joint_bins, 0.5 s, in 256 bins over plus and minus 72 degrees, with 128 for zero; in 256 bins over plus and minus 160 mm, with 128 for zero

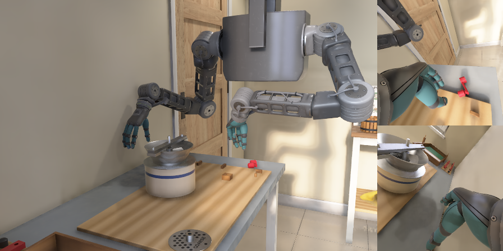R joints -30 10 33 134 35 -75 -15, 332 -413 130, 0 0 -100, 100 0 0, 96, tips 15 -12 123, 21 106 124, 4 106 125, -13 107 122. L joints 50 24 -91 118 81 -71 -45, 174 -40 115, -9 11 -99, 73 68 1, 29, tips 15 -25 124, 24 -69 126, 6 -69 125, -10 -40 66. Torso joints 519. Base. Camera 1388 353 449, -87 -45 -19, -45 89 -2

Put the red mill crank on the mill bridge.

128 128 128 128 128 128 128 255 128 128 128 128 128 128 128 128 128 128 128 128 122 129 119 125 125 129 116 79 128 128 128 128 128 128 128 128 128 128 128 128 128 128 128 128
